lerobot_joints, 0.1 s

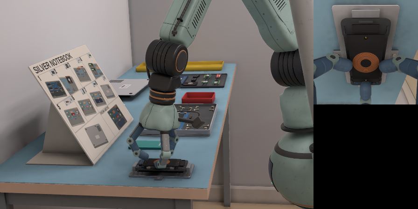R joints -56 19 116 -29 35 10, 265 359 23, 16 3 -99, 36 93 8, 40, tips 0 -31 133, 25 16 132, -20 11 130. Torso joints 149. Base. Camera -124 1361 435, 34 -91 -24, -94 -34 -5
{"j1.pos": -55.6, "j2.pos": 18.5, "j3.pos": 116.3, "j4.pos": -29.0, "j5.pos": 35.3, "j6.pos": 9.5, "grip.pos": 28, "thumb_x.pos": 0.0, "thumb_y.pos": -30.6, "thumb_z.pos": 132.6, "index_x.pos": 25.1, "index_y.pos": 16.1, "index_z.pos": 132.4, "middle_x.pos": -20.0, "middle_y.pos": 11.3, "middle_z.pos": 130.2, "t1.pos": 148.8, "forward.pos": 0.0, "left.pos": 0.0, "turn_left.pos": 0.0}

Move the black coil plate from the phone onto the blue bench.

{"j1.pos": -55.8, "j2.pos": 18.0, "j3.pos": 116.3, "j4.pos": -28.8, "j5.pos": 35.8, "j6.pos": 9.4, "grip.pos": 18, "thumb_x.pos": 0.0, "thumb_y.pos": -26.8, "thumb_z.pos": 130.7, "index_x.pos": 22.3, "index_y.pos": 11.0, "index_z.pos": 130.3, "middle_x.pos": -21.1, "middle_y.pos": 12.6, "middle_z.pos": 130.3, "t1.pos": 148.8, "forward.pos": 0.0, "left.pos": 0.0, "turn_left.pos": 0.0}
